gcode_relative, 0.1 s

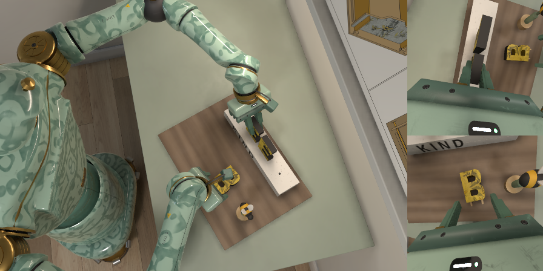R 563 -21 65, 30 27 -91, 67 -75 0, 68. L 670 148 96, 25 -38 -89, -83 -55 0, 17. Base. Camera 568 -231 1090, -4 33 -94, 100 6 -2

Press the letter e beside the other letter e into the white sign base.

T2 G91 G1 X-0.1 Y-0.1 Z0.9 A-0.1 B-0.1 C0.3 S34.4
